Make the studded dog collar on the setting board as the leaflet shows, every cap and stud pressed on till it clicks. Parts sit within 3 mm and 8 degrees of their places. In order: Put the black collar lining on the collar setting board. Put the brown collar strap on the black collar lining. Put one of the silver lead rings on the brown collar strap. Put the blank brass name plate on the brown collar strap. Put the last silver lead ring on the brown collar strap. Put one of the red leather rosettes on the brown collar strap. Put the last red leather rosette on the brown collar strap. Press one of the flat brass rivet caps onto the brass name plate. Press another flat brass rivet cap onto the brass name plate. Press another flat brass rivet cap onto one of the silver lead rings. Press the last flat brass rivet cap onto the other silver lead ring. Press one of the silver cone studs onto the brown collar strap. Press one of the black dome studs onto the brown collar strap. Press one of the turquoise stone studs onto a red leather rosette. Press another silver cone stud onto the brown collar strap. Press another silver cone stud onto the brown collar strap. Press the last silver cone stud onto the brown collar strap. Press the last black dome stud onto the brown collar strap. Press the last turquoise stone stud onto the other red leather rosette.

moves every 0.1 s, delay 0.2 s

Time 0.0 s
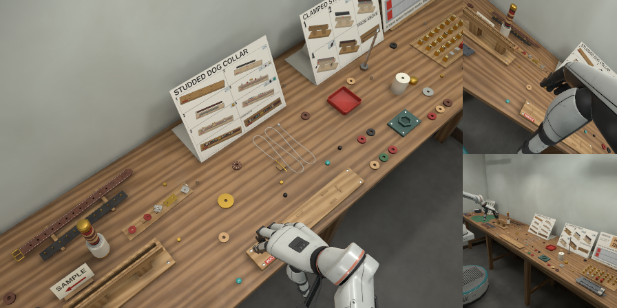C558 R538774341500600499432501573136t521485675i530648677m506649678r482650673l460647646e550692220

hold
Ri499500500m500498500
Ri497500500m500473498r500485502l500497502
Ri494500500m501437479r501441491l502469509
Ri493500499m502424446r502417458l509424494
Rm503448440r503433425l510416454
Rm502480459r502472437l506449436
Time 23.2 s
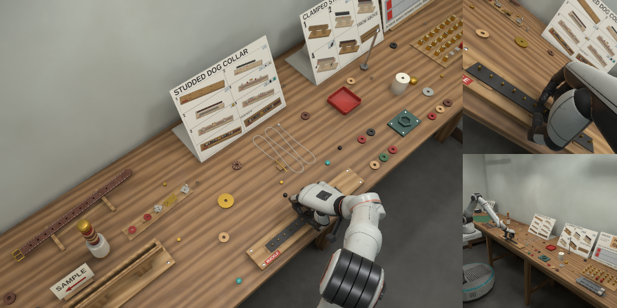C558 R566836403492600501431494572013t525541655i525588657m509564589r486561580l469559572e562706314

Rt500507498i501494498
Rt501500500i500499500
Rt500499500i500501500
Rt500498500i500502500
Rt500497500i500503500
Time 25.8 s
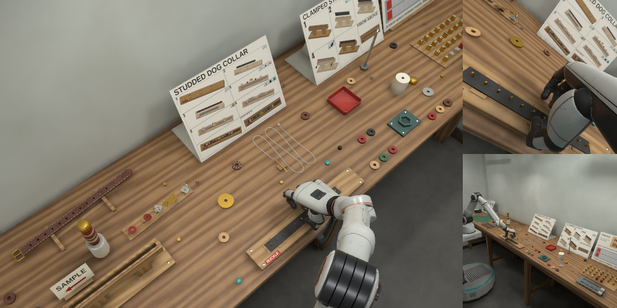C558 R563835406495600505435493576026t524534655i524600657m509562605r486557594l470556585e559704311

R504490494
R502495497
hold
hold
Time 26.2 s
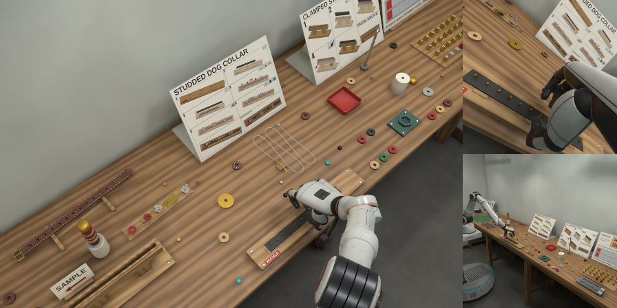C558 R565831404495600506435492576026t524534655i524600657m509562605r486557594l470556585e559702308

hold
R498491499t500503499i500498499
R495483499t500505499i500496499m500500497r500500497l500500497
R484483500t500501500i500498500m499500500r499500500l500499500
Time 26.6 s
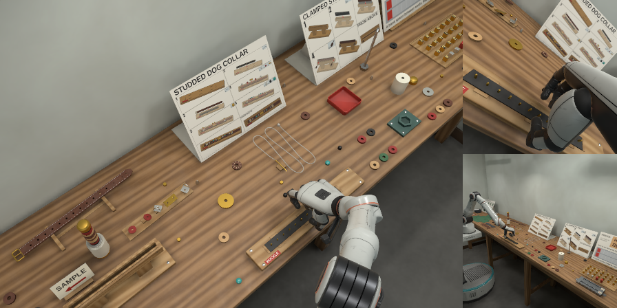C558 R565830404495600505435493576025t524534655i524600656m509562605r486557594l470556585e558701308

R471488501m500500501r500500501l500500501
R458492501499499500500
R449492502499499500500
R445493502499499500500
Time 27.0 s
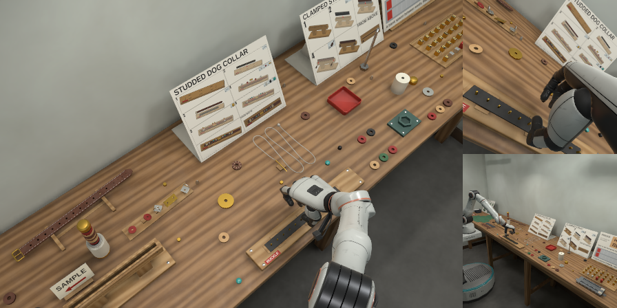C558 R554824404495600505435493575023t524535655i524598656m509562605r486557594l470556585e553698304

R445493502499499500500
R446494502499499501500
R447493502
R446493502500499501500
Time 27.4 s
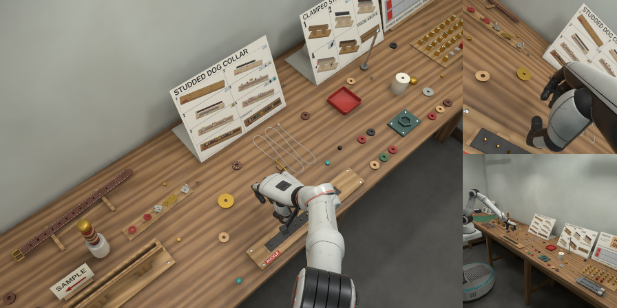C558 R530822405496600502434496575023t524535655i524598656m509562606r486557594l470556585e544696302

R446493501499498501500
R446493502
R445493502500499501500
R445493502500499501500
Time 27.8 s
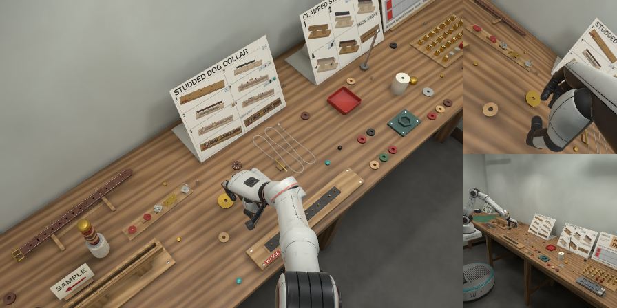C558 R507819406496600500432497574023t524535655i524597656m509562606r486557594l470556585e537695302

R446493502499499501500
R446492502
R447493502500499501500
R446493502500499501500
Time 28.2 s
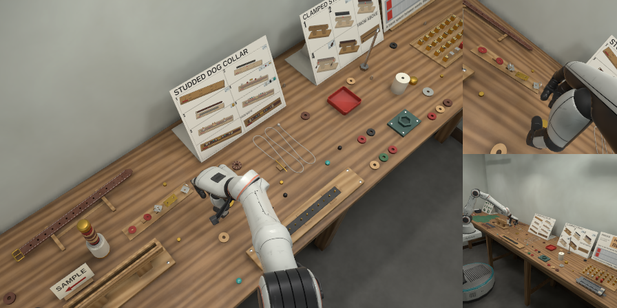C558 R480816407496600498431499573023t524535655i524598656m509562606r486557594l470556585e530696303

R446493502499499501500
R446492501
R445492502500499501500
R446493502500499501500
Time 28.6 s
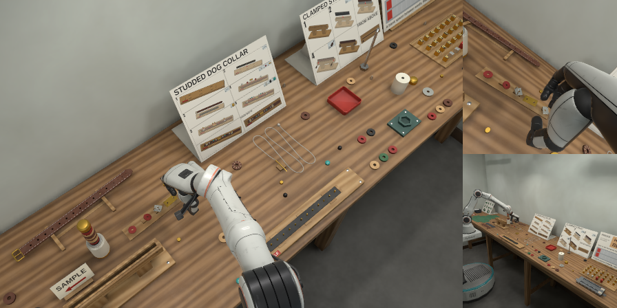C558 R459814408496600496431500572023t524535655i524598656m509562606r486557594l470556585e522699306

R447494502499499502500
R446496502499499502500
R447499502499498501500
R447502501
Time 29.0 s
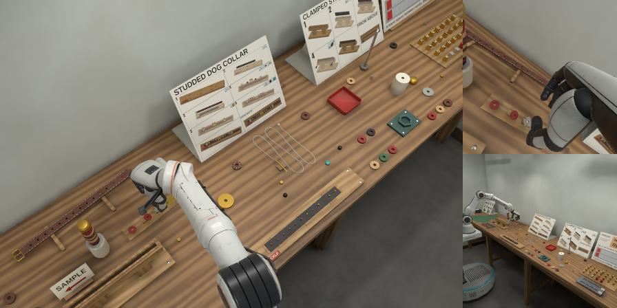C558 R436812409496600494429501571023t524535655i524598656m509562606r486557594l470556585e512705311

R447505502
R448508502500500502500
R447511502500499502500
R448513502500499501500
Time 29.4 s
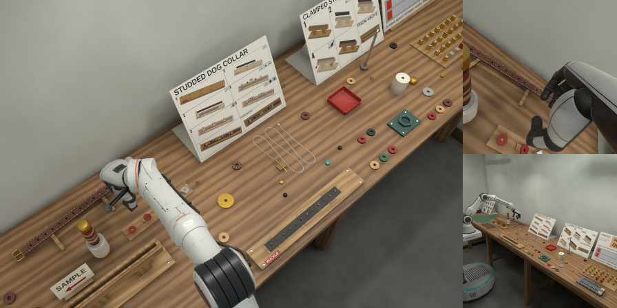C558 R412815410496600492428503570023t524535655i524598656m509562606r486557594l470556585e500714317

R449514502500499501500
R451515502500499501500
R454517503500499501500
R462520502500500502500
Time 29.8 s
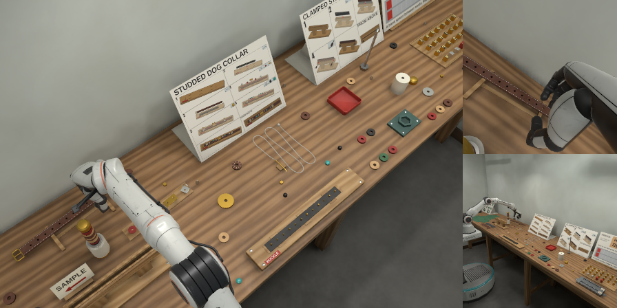C558 R390821410497599490427504568023t524535655i524598656m509562606r486557594l470556585e487731323

R474523502500500502500
R487523502
R496521502
R500512501
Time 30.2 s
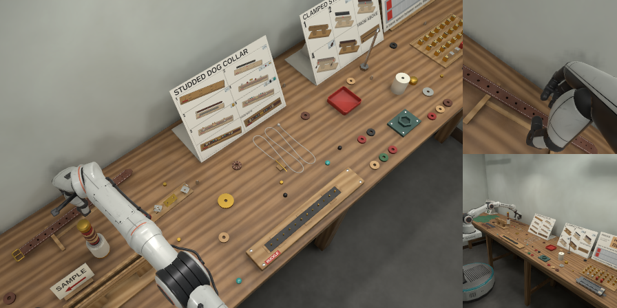C558 R377831411497599489427505568023t524535655i524598656m509562606r486557594l470556585e479748326

hold
hold
hold
R502500500
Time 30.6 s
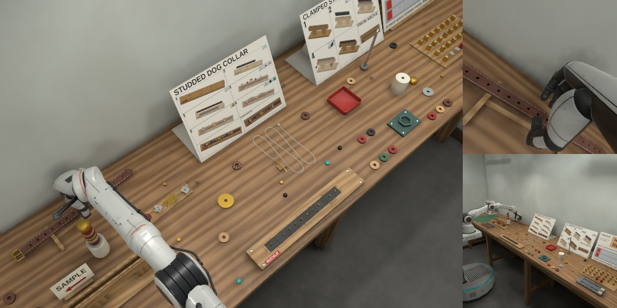C558 R376834411496599490427504568023t524535655i524598656m509562606r486557594l470556585e478749326

hold
R500503499
R497511497
R497517495
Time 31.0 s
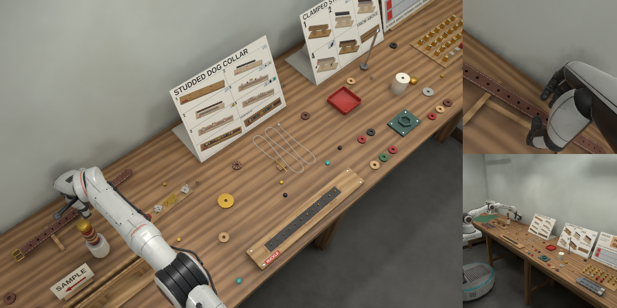C558 R376834411495599490427503568023t524535655i524598656m509562606r486557594l470556585e478749326

R498516496
R499509498
hold
R501500499
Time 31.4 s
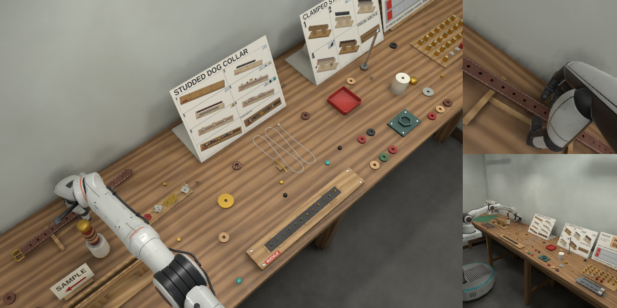C558 R375841410496599490427504568023t524535655i524598656m509562606r486557594l470556585e477752326

hold
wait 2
R502499500
R503499500
hold
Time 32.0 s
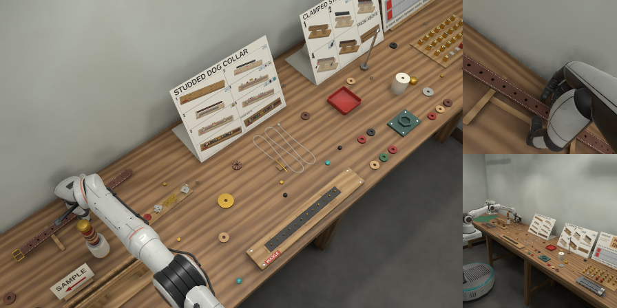C558 R375841409496599490427503568023t524535655i524598656m509562606r486557594l470556585e477752326

hold
hold
R500498499t501506500i501495500
R499498499
Ri500495500
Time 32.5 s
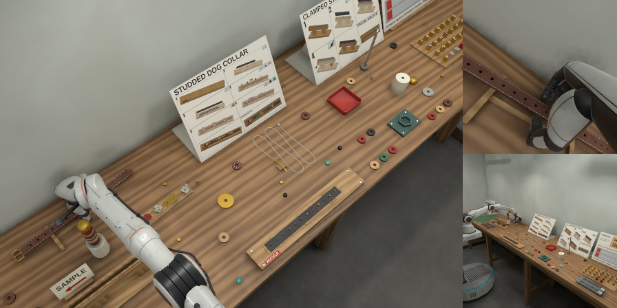C558 R375841410496599490427503568022t524536655i524596657m509562606r486557594l470556585e477751326

Ri500495500
Rt500501500i501495500
Rt499497500i500495500
Rt500501498i501497498m500500499r500500499l501500499
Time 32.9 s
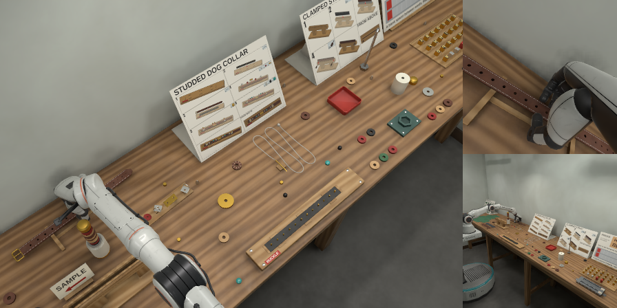C558 R375841409496599490427503568014t525541655i525590657m509562606r486557594l470556585e477752326

Rt500507497i501494497m500499495r500500496l501500496
Rt501512496i501492496
R501499499t501508498i501495498m500500495r500500496l501501496
Rt501508498i501493498m500500495r500500496l501501496
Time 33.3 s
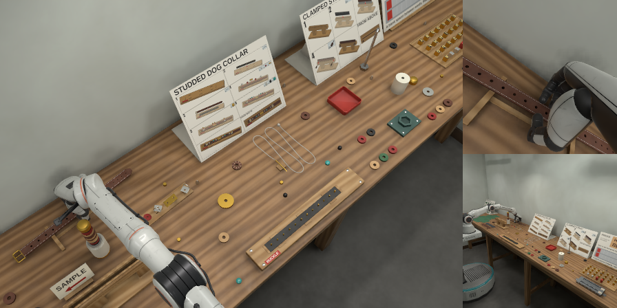C558 R375841409496599490427503568012t524541654i525588656m509561601r486557591l470556582e477752326

Rt501508498r500500496
R501499499m500500496r499501496l500500497
R501493499i501493497m500500496r499501496l500501497
R502486500
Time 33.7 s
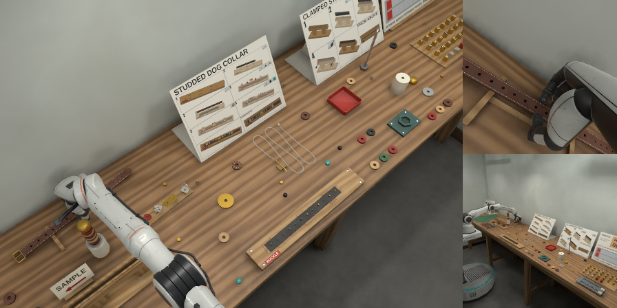C558 R375841409495599490427503568012t524542655i525587656m509562596r486557586l470557577e477751326

R502480501t501509496i501492497m500501497r500502498l500501498
R503479501
R502486500t502510496m500502498r500502498l500501498
Rt502511496i502491496r499502498
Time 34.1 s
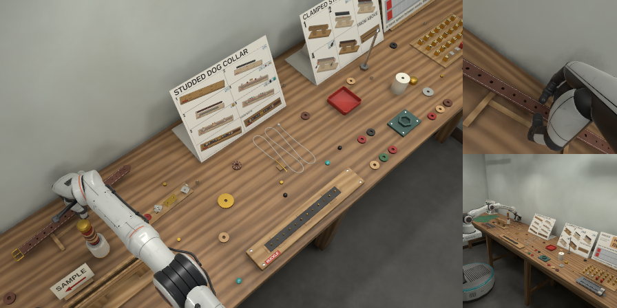C558 R375834410495599490427503568012t524542655i525588656m509563592r486559582l469558575e478748326

R501499500
hold
R501497500i501490496m500500499r500501498l500500499
R502489499
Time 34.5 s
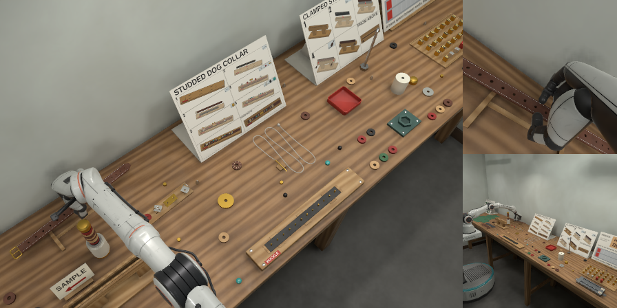C558 R375833410496599490427503568012t525542655i525588656m509564591r485561581l469559573e478748326

R503481499
R507476502
R514477504
R525478508
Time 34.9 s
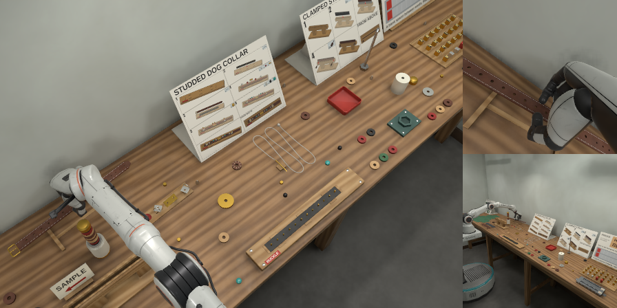C558 R376827410495599490427503568012t525542655i525588657m509564590r486561579l468559572e479745325

R535478512500501500500
R544478515
R548477516
R550477517499500500500
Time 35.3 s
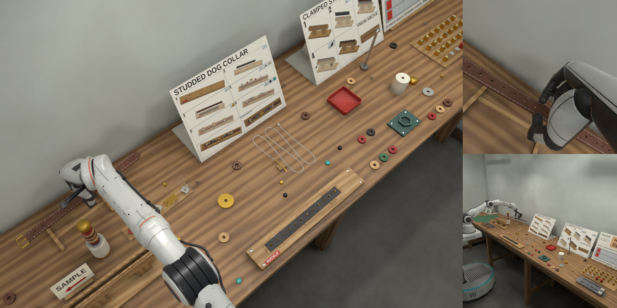C558 R390818415495599491428503569012t525542655i525588657m509564590r486561579l468559572e487733325

R550477517499500500500
R550477517499501500500
R549476517
R549477517
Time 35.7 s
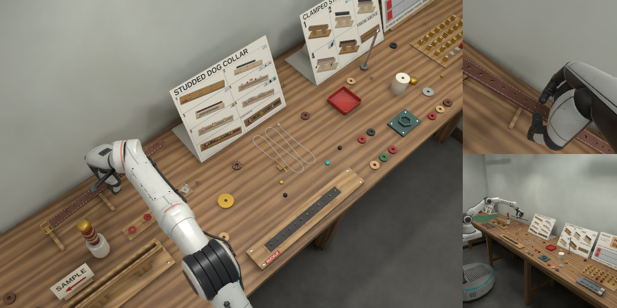C558 R411808423494599491428502569012t525542655i525588657m509564590r486561579l468559572e498723325

R549477516
R550477516500500500500
R549477516
R549477517499501500500
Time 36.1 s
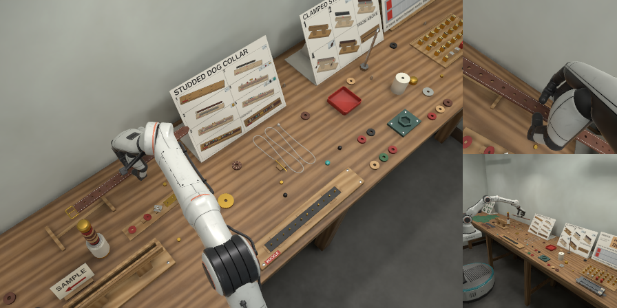C558 R432799430493599491428501570012t525542655i525588657m509564590r486561579l468559572e509717325

R550477516
R551480514
R552484511
R554488508500501500500
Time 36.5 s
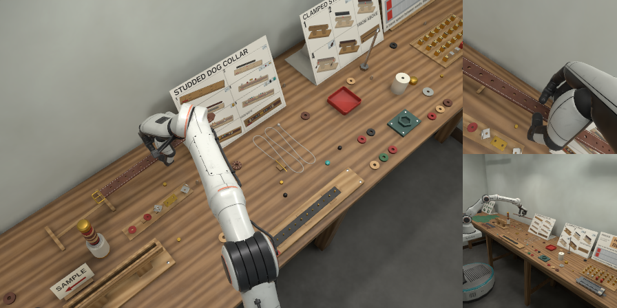C558 R453790437492599490429501570012t525542655i525588657m509564590r486561579l468559572e518714326

R556493504
R556499498
R555505494
R554511490499501500500
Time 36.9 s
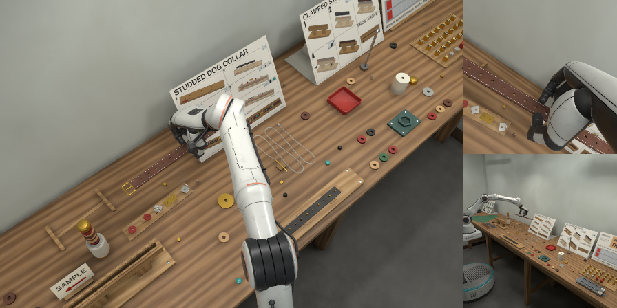C558 R477787440491599491430500571012t525542655i525588657m509564590r486561579l468559572e527711324

R552516487
R549519484
R548521482
R548522481
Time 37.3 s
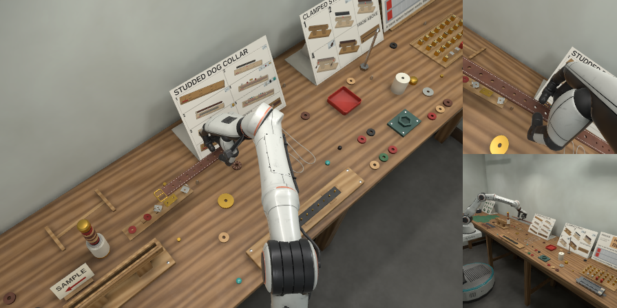C558 R499793435490599491430500572012t525542655i525588657m509564590r486561579l468559572e536706320

R548522481499501500500
R548521481
R548521481
R547521481
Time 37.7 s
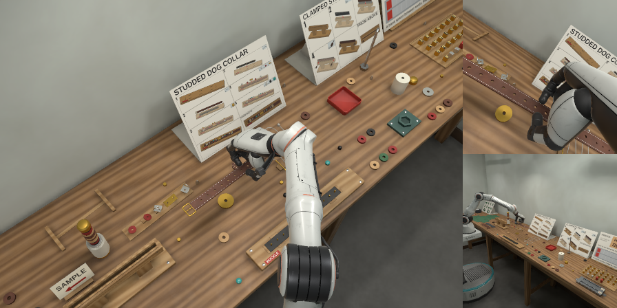C558 R520803427490599491431499572012t525542655i525588657m509564590r486561579l468559572e543704316

R548522481
R547522482499501500500
R548522481
R548522481
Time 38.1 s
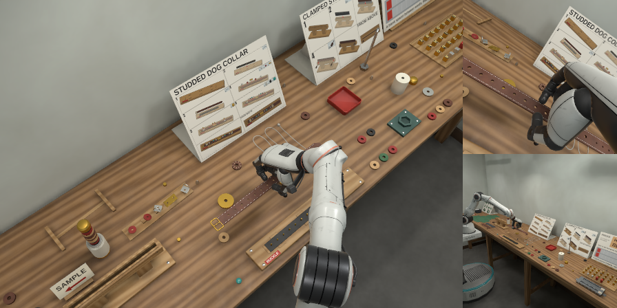C558 R541813419489599491431499573012t525542655i525588657m509564590r486561579l468559572e551704315

R546521482
R542522483
R537521485500501500500
R523520490
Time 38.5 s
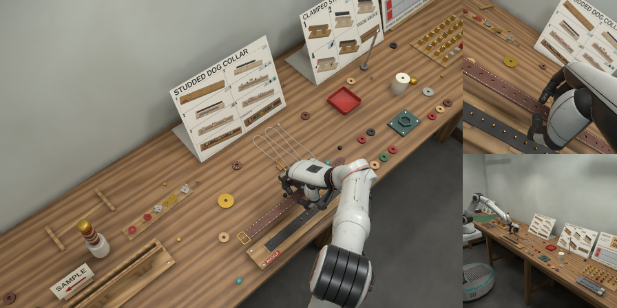C558 R561823412489599491432499573012t525542655i525588657m509564590r486561579l468559572e560707316

R511518495
R503511498
R500503499
hold
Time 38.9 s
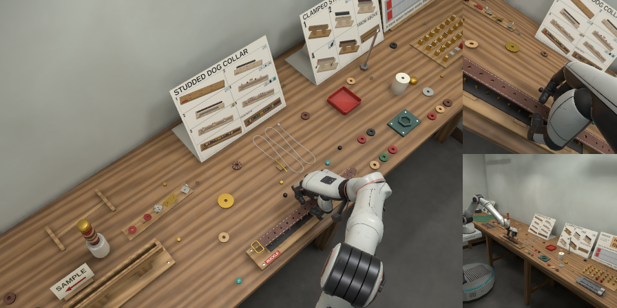C558 R568831409488599491432498574012t525542655i525588657m509564590r486561579l468559572e564710318

hold
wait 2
R499499500
hold
R499499499
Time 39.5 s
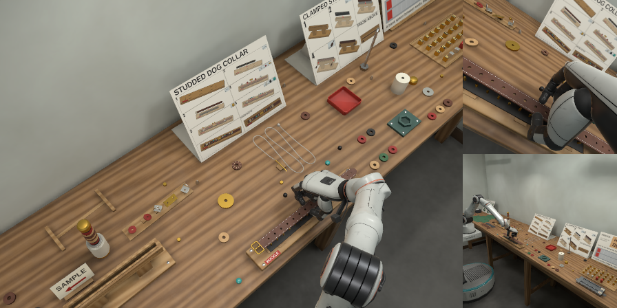C558 R568831409488599491432499574012t525542655i525588657m509564590r486561579l468559572e564710318

hold
R499499499
hold
R501501497500499499500
R505504493
R506506493500499499500
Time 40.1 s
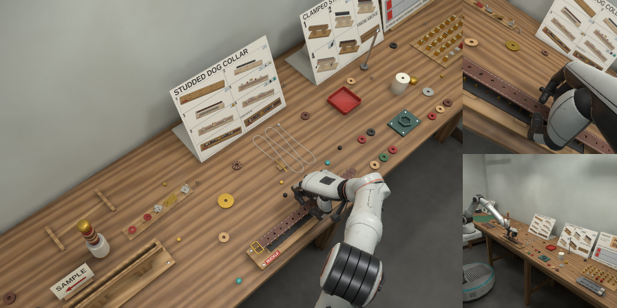C558 R568831409489599491432499573012t525542655i525588657m509564590r486561579l468559572e563710318

R504506495500499500500
R501505497
R500505499
R499505499
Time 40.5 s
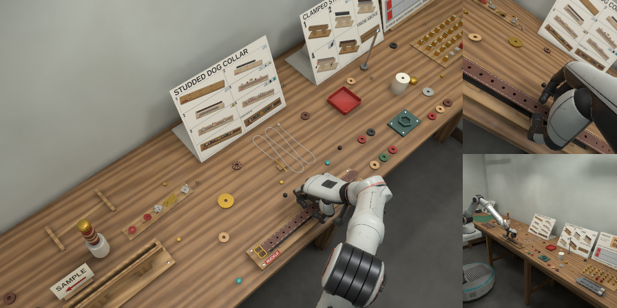C558 R570834407489599491431499572012t525542655i525588657m509564590r486561579l468559572e565711318

R499506499
R499505499
hold
hold
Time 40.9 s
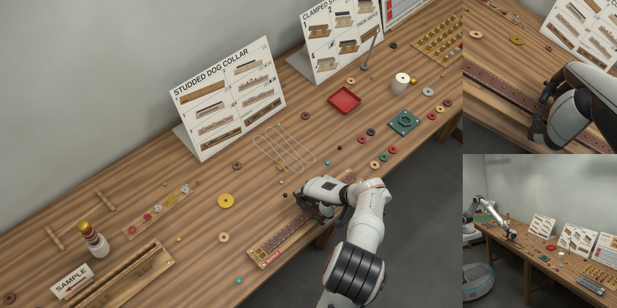C558 R570836407489599490431500572012t525542655i525588657m509564590r486561579l468559572e565712319

Rt500508497i501493497m500500499
Rt500503499i500497499m500500499
Rt500499500i500501500m500500501
Rt500498500m500500501
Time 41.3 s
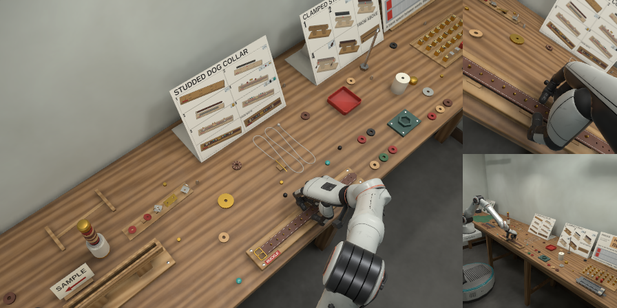C558 R570836407489599490431500572012t525542655i525588657m509564589r486561579l468559572e565712319

Rt500497500i500502500
R500500499t500497500i500503500
Rt499494501i499508500m500499502r500499502l500499502
Rt499493501i499511500m500499508
Rt499496500i498511500m500500508r500497508l501498507
